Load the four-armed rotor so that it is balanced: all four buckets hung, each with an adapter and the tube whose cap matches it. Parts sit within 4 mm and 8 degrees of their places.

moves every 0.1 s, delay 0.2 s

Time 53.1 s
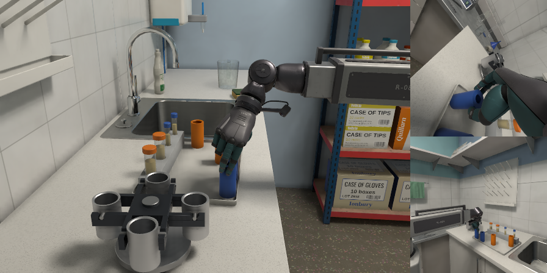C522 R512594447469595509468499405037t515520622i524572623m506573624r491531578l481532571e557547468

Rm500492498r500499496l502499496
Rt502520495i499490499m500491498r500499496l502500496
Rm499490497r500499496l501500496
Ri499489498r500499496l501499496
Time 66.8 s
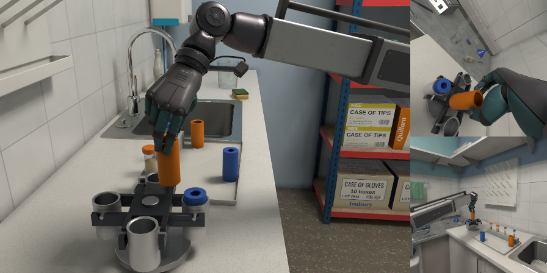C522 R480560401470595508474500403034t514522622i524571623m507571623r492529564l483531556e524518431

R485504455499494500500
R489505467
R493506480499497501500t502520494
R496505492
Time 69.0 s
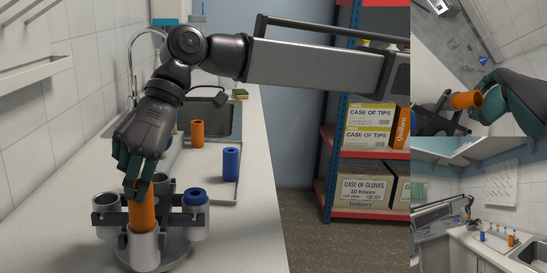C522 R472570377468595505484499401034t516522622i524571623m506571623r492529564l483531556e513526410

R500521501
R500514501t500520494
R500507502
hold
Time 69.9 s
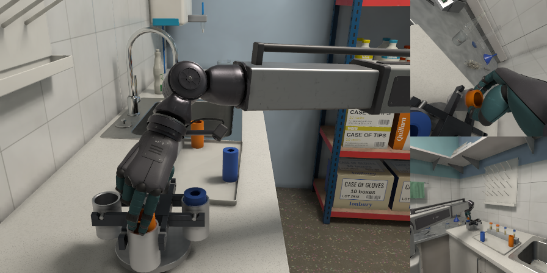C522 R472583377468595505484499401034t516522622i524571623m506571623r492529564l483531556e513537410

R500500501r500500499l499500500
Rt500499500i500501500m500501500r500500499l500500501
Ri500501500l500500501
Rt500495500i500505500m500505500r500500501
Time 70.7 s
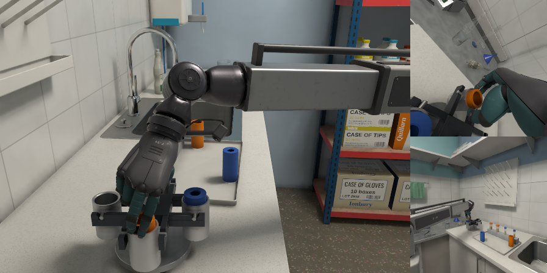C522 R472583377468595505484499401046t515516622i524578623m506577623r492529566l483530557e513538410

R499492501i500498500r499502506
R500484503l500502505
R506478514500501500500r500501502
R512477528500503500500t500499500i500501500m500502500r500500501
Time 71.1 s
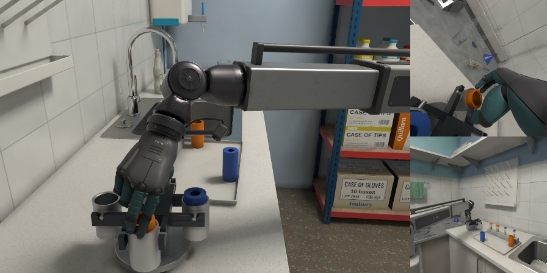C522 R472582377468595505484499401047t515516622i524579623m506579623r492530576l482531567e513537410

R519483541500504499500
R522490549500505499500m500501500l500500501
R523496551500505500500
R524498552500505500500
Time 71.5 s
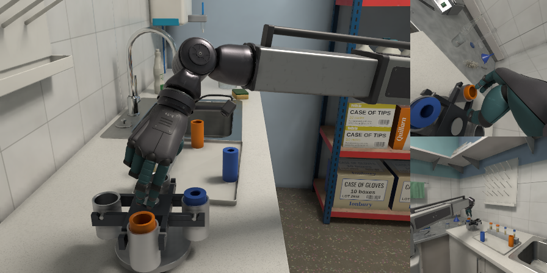C522 R477574387469595506481499402049t515516622i524580623m506580623r491531578l482532570e518530418

R524499553500505500500
R523499552500505499500
R523500552500505499500
R523501553501505499500
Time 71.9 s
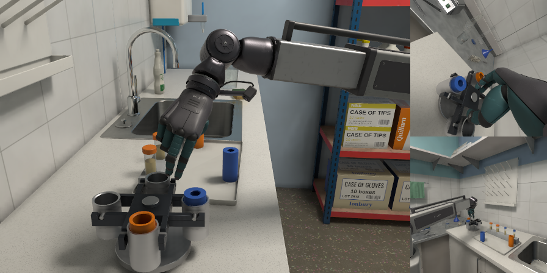C522 R487572408469595507474499404049t515516622i524580623m506580623r491531578l482532570e531529436

R523500553501505500500
R523500552501505500500
R524500552500505499500
R523501551500505499500
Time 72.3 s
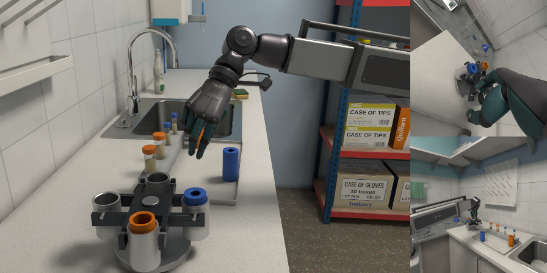C522 R497573430469595510467499406049t515516622i524580623m506580623r491531578l482532570e543529453

R523504552500505499500
R522508551501505499500
R520516546501504500500
R517524538501504500500
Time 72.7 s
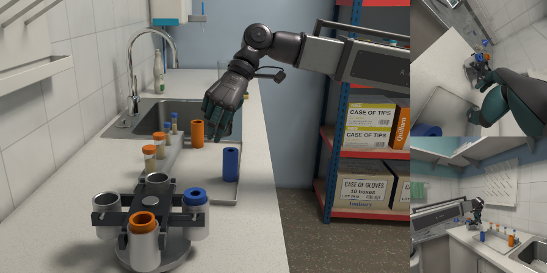C522 R507573451471595511460498408049t515516622i524580623m506580623r491531578l482532570e554530469

R511526525
R504521512
R500513504
hold
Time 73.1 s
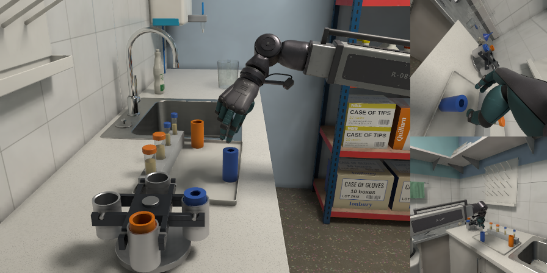C522 R515581467471595513455499411049t515516622i524580623m506580623r491531578l482532570e562537481

R499501500
hold
hold
hold
hold
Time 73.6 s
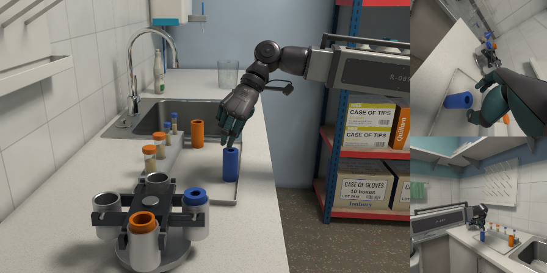C522 R515585468471595514455500411049t515516622i524580623m506580623r491531578l482532570e562540481

R499501499
hold
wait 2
R498510501499500500500
R498520501
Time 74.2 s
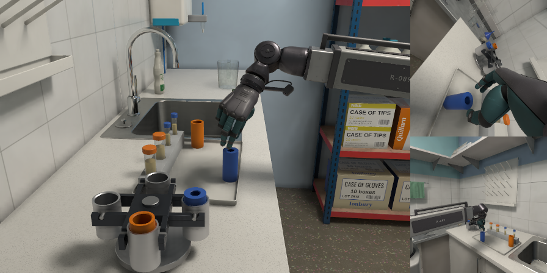C522 R515585467471595514455500411049t515516622i524580623m506580623r491531578l482532570e562540481

R498523501
R499520501
R499512501
hold
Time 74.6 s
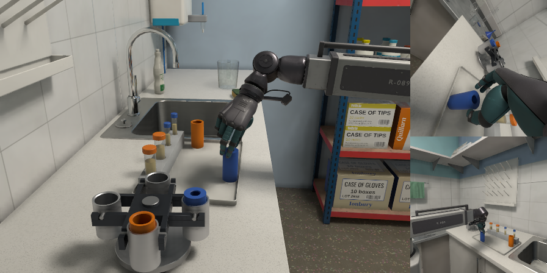C522 R514592468471595513455499411049t515516622i524580623m506580623r491531578l482532570e562545481

hold
Rt500501500i500498500m500498500
Rt500505500i500495500m500495500
Rt500508500i500492500m500492500
Rt500510500i500495500m500490500
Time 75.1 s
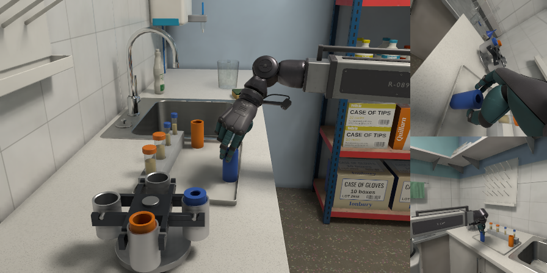C522 R514594468471595513455499411048t515516622i524579623m506579623r491531578l482532570e562547481

Ri500494500m500495500
Rt500501499i499497500m500499500
Rt500509497i499494499m500496498r500499497l501500498
Rt501517495i499491499m499492497r500499496l502499496
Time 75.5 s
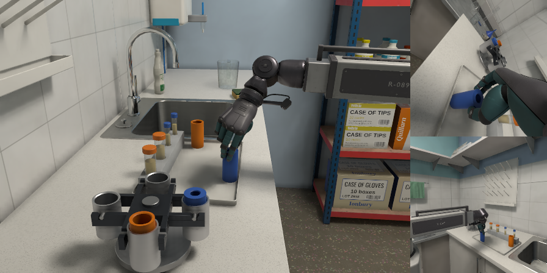C522 R514594468471595513455499411037t515521623i524573623m506573623r491531578l482532570e562547481

Rt502520494i499490498m499491497r500499496
Rt502521494i499488498m500489497r500499496l502499496
Rr500499496l501499496
Rr500499496l501499496
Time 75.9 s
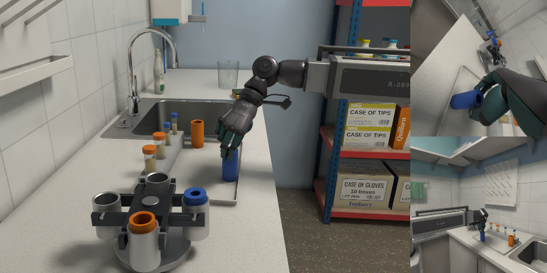C522 R514594468471595513455499411034t515522622i524572623m506572623r491530575l483531566e562547481

Rr500499496l501499496
R500499500r500499496l501500497
R500491500r500499496
R499481500r500499496l500501498
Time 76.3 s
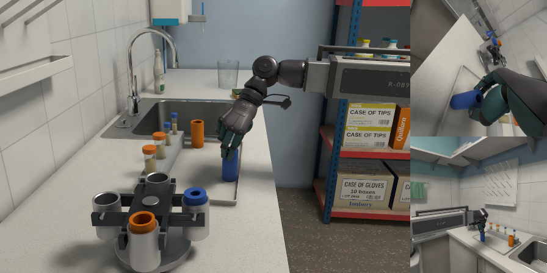C522 R514594468471595513455499411034t515522622i524571623m507571623r492529571l484530561e562547481

R497467499
R494455496t503520494r500500496l500501498
R489449490
R483450482500499500500
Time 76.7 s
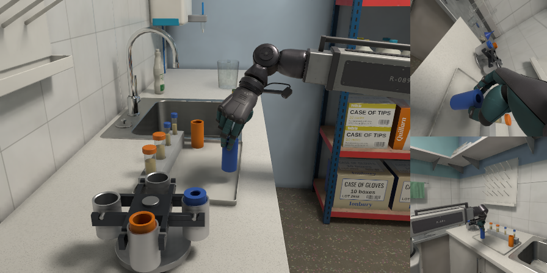C522 R514584467471595513455499411034t515522622i525571623m507571623r492528567l483531558e562541481

R474457474500498500500r500500497
R468468467499497500500
R463480461499497500500
R461489459500497500500
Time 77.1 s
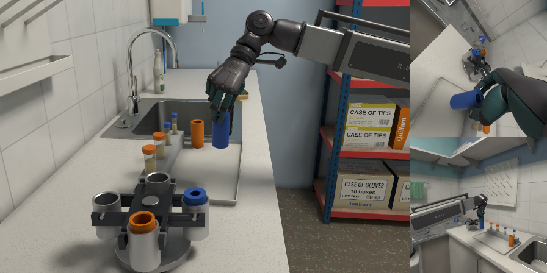C522 R506565458471595513457499410034t516522622i525571623m507571623r492528565l483531556e555524476

R461496458500497500500
R460499457500497500500
R460501457499497500500
R460501457499496501500
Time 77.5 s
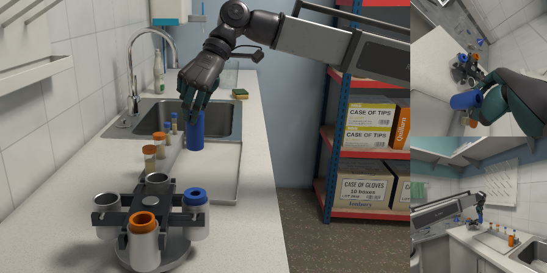C522 R490560441472595512461500408034t516522622i525571623m507571623r492528564l483531556e538519463

R461501457499496501500
R460501457500497500500
R460501457500497500500
R460502458500497500500
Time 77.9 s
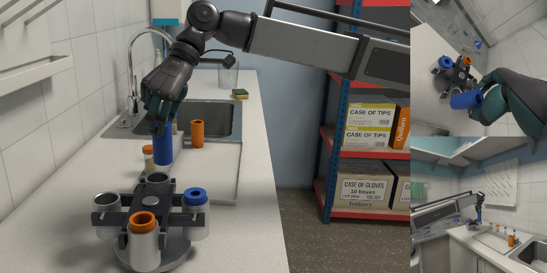C522 R474560422471595510466500406034t516522622i525572623m507571623r492528564l483531556e521518448

R462503460499497501500
R465504463499497501500
R474507472
R483509483500498500500
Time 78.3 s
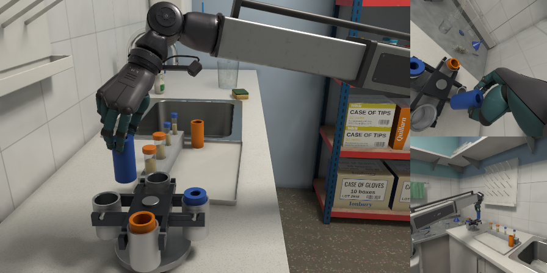C522 R457561404471595509470500405034t516522622i525572623m507571623r492528564l483531556e503518433

R492506493
hold
hold
hold
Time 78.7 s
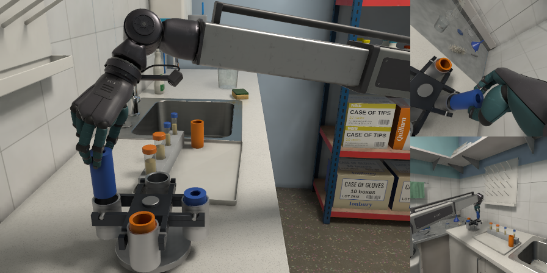C522 R451564397471595509472500404034t516522622i525572623m507571623r492528564l483531556e494520425

hold
hold
R500499502
R501499503
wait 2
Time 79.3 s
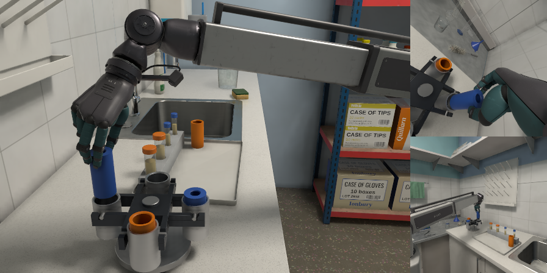C522 R451564398471595509472500404034t516522622i525572623m507571623r492528564l483531556e494520425

hold
R499503501498500500500
R499507501497500500500
R500510501
R500512501499500500500
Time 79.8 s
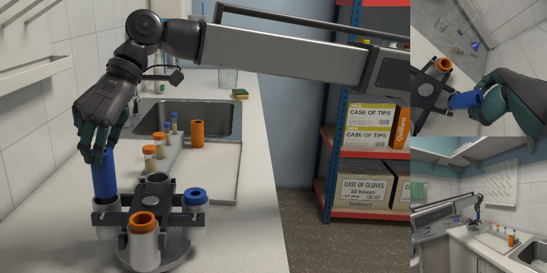C522 R451564398471595508472499404034t516522622i525572623m507571623r492528564l483531556e495521426

R500517501
R500524501
R500528501
R500530501
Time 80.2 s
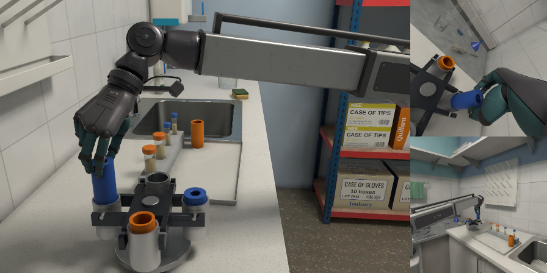C522 R451570398471596506472497404034t516522622i525572623m507571623r492528564l483531556e495526427

R500523501
R501516501
hold
hold
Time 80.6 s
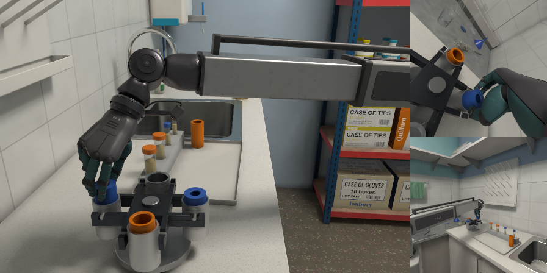C522 R451581398471596506472497404034t516522622i525572623m507571623r492528564l483531556e495536427

R500499502
hold
R500500501t501515496i498491498m500492498
Rt500505499i499497499m500497499r500500499
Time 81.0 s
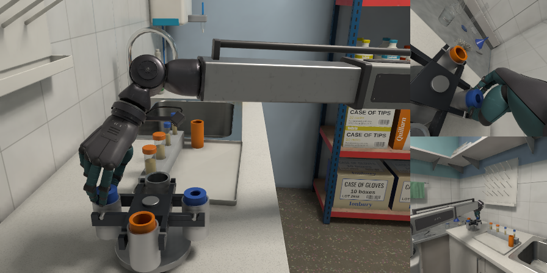C522 R451583398471596506472497404034t516522622i525572623m507571623r492528564l483531556e495538427

R500500501t500499500i500501500m500501500r500500501
Rr499500500
R500500501i500501500m500501500r500500499
Rt500499500i500501500m500501500r500500499
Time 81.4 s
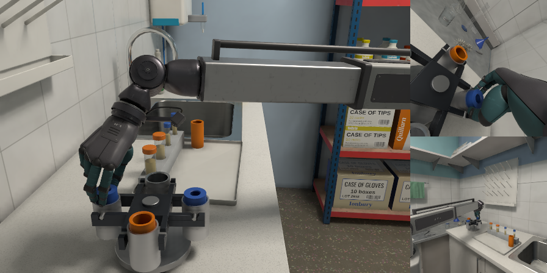C522 R451583398471596506472497404037t515520622i524572623m507572623r492528565l483531556e495538427

Rt500497500i500503500m500503500
Rt500495500i500507500m500506500r500500503l500499504
Rt500497500i500507500m500504500r500500505l499500505
R499499501t500499500r500502508l499501509
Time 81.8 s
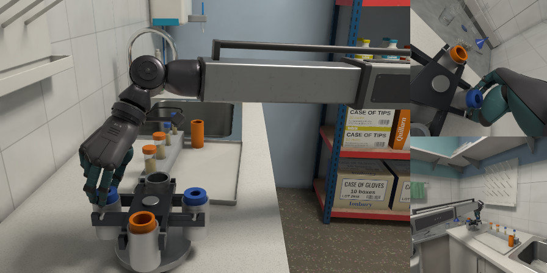C522 R451583398471596506472497404040t516519622i524574623m507574623r492528565l483531556e495538427

R499492501i499500500l500500505
R500484504r499503506l500501508
R505478516500502500500r499502505l500501506
R509477530500504501500t500499500i500501500m500502500l500501502
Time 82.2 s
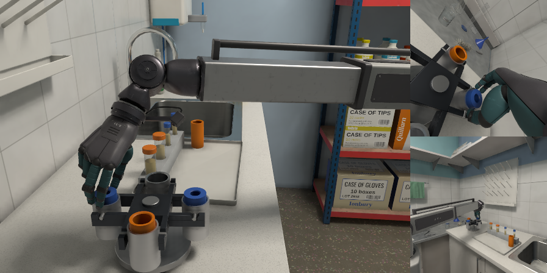C522 R451582398471596506472497404048t515516622i524580623m507578623r492530573l482531564e495537427

R513483543500505501500i500501500l500501502
R515490551500505500500l500501502
R516496553500505500500
R517498555501506500500
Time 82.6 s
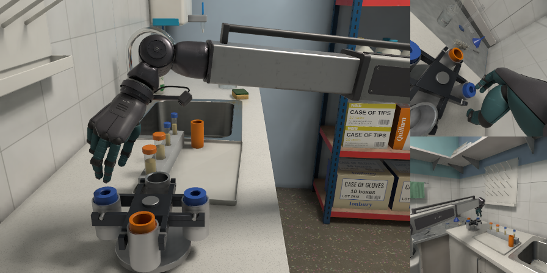C522 R455574409470595507468497405049t515516622i523580623m507580623r491531578l482532568e500530435

R517499554501506500500l500500501
R516500554501506500500
R516500554501506500500
R516500554501506500500
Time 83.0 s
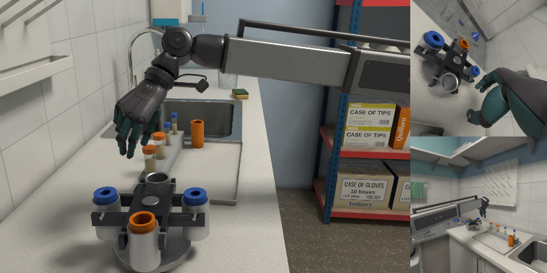C522 R462573431471595510460497408050t515515622i523580623m507580623r491532579l482532570e509529453

R516500553501506501500
R516500553501506501500
R516500553501506500500
R516500553501506500500
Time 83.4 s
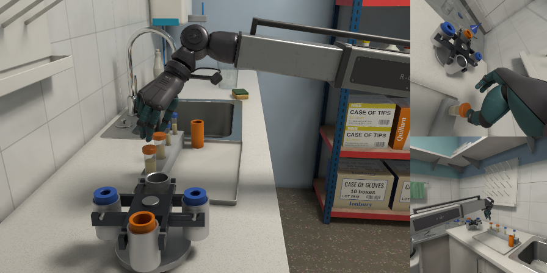C522 R469573453471595513452497412050t515515622i523580623m507580623r491532579l482532570e518529470

R516500553501506500500
R516500553501506500500
R516500554501506500500
R516500553501506500500
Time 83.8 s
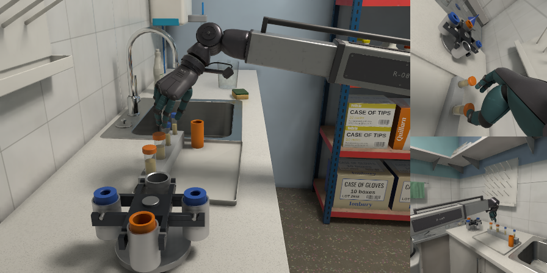C522 R476573475471594516445498416050t515515622i523580623m507580623r491532579l482532570e526530487

R516500553501506500500
R516501553501506500500
R516504553501506500500
R516509552501506500500
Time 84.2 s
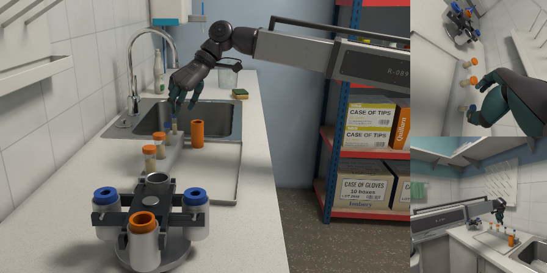C522 R483573498472594519438498421050t515515622i523580623m507580623r491532579l482532570e534530503

R514517545501505500500
R511524537501504500500
R506525523
R502520510501501499500
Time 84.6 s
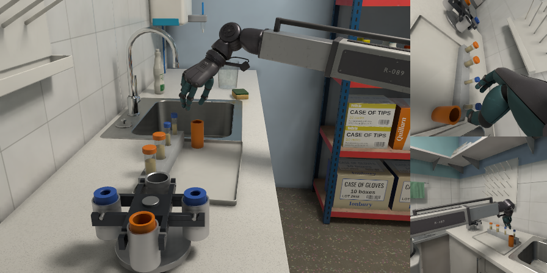C522 R489577519473594522432498427050t515515622i523580623m507580623r491532579l482532570e541533519

R500512502
R500504500
hold
hold
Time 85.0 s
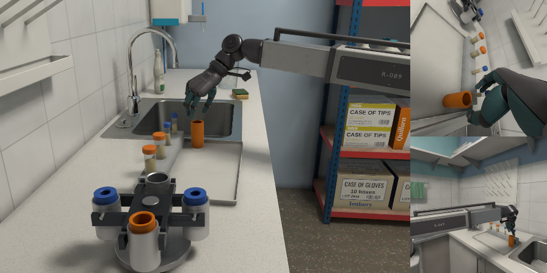C522 R491585525474594523431499428050t515515622i523580623m507580623r491532579l482532570e542540523

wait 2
R499500499
hold
R499500499
hold
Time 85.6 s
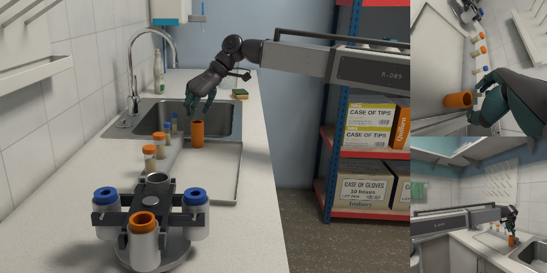C522 R491585525475594524431499428050t515515622i523580623m507580623r491532579l482532570e542540523

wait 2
R499510500
R499519500
R499522500
R500519500
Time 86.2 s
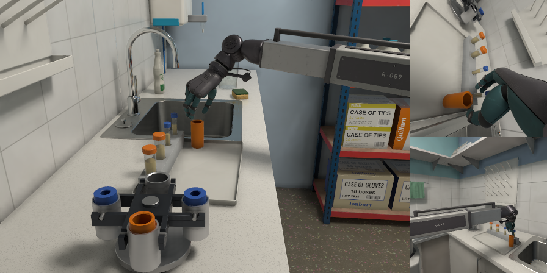C522 R491586525475594524430499428050t515515622i523580623m507580623r491532579l482532570e542541523

R500512500
hold
hold
Rt500501500i500498500m500498500
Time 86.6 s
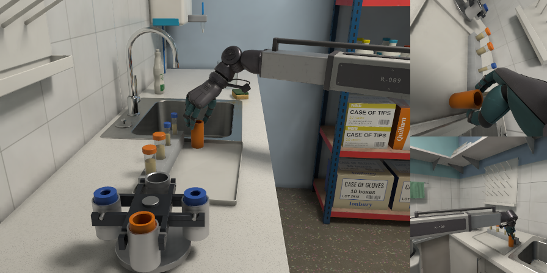C522 R491594525475594524430499428050t515515622i523580623m507580623r491532579l482532570e542547523

Rt500505500i500495500m500494500
Rt500508500i500491500m500491500
Rt500510500i500490500m500495500
Ri500495500m500495500
Rt500499499i500499500m500497499
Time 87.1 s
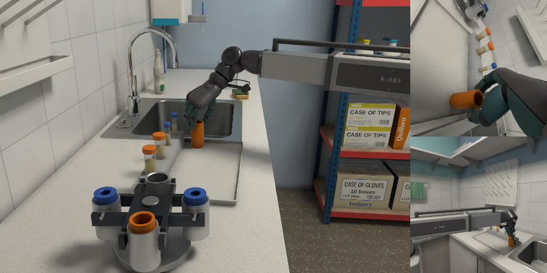C522 R491594525475594524431499428040t515519622i523575623m507574623r491532579l482532570e542547523

Rt501506497i499495499m499494498r500499496l501500498
Rt502515495i499492498m499491497l501499496
R499500500t502518495i499492498r500499496l502499496
Rt501519495i499490498m500490497r500499496l502499496
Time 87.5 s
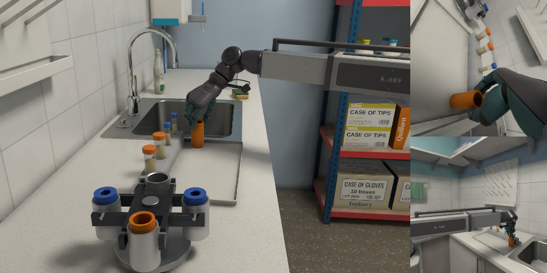C522 R491594525475594524431499428037t515520622i524572623m506571623r491532578l482532570e542547523

Ri499489499r500499496l502500496
Rr500499496l501499496
Rr500499496l501499496
R500499500r500499496l500499496
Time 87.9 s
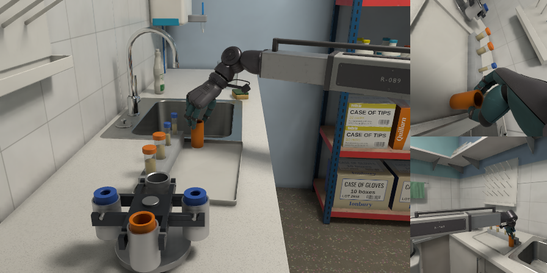C522 R491594525475594524431499428034t515521621i524571623m506570622r491530573l484531564e542547523

R499491500r500499496
R499481499r500499496
R499466497r500500496l500501499
R498454494
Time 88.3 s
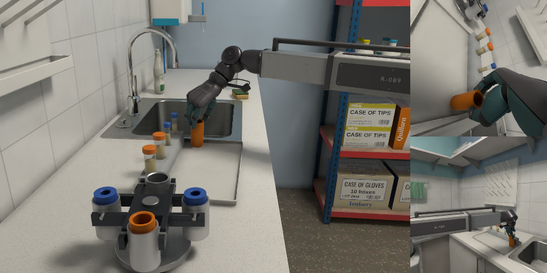C522 R491593525475594524431499428034t515521621i524571623m506570622r492529569l484530559e542546523

R497448485500498500500r500500496l500501499
R495450474500497500500
R493459462500496500500
R491469453500495500500
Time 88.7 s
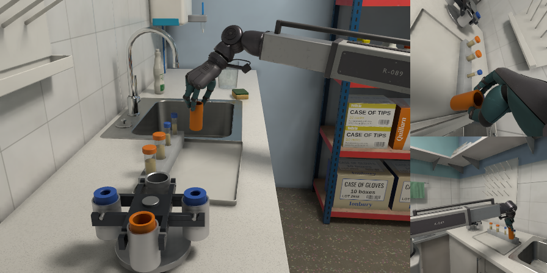C522 R491575522474594524431499427034t515521621i524571623m506570622r492529566l483531557e542531521

R490482447500494500500
R489490444500493500500
R489496442500493500500
R490499442499493500500
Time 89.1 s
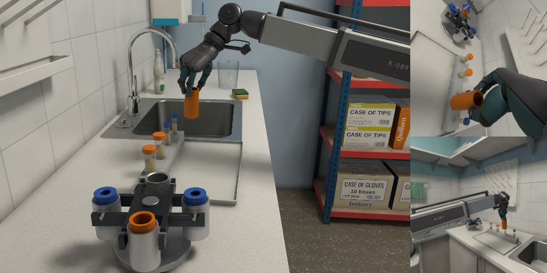C522 R487562503473594522436500423034t515521621i524571623m506570622r492528565l483531556e538520506

R490500442499494500500
R490500443499494500500
R489500442499493500500
R489500442499493500500
